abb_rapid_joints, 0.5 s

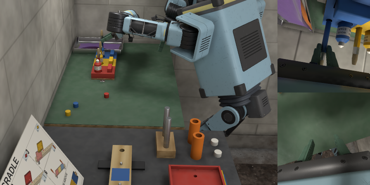R joints 120 -9 -85 111 -100 91 -95, 300 141 141, 21 15 -97, 57 -82 0, 54. L joints 122 31 -110 101 -142 98 117, 625 260 119, 63 58 -52, -68 73 0, 15. Torso joints 409. Base. Camera -816 1535 898, 58 -64 -50, -73 -68 3
T_ROB_R: MoveAbsJ [120.1,-9.1,-85.1,111.0,-99.9,91.4,-94.8], vmax, fine, tool0;
T_ROB_R: g_MoveTo 54.4;
T_ROB_L: MoveAbsJ [122.2,31.2,-110.5,101.3,-141.7,98.2,117.0], vmax, fine, tool0;
T_ROB_L: g_MoveTo 15.0;
Set_torso [409.2];
Set_base [0.0,0.0,0.0];

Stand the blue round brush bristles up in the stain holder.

T_ROB_L: MoveAbsJ [121.0,31.0,-110.9,100.8,-142.6,97.7,117.7], vmax, fine, tool0;
T_ROB_L: g_MoveTo 0.0;
Set_base [0.1,0.1,0.0];
